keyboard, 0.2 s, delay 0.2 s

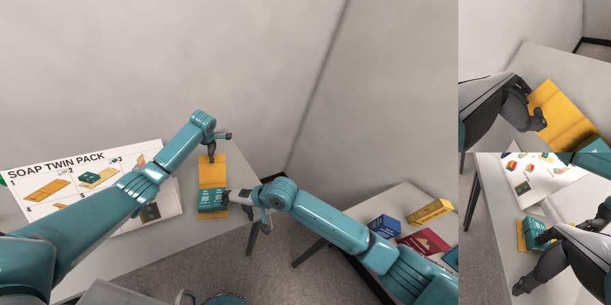R 29 538 270, -5 100 4, -85 -7 52, 96, tips 15 -12 123, 21 106 124, 4 106 125. L -74 487 477, 2 95 -30, 7 -30 -95, 16, tips 17 -27 107, 17 -72 108, 6 -43 74. Base. Head 14 43. Camera 584, 0 68 73, 100 0 0

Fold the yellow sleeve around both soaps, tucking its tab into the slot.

L> d1 r7 s10 x2
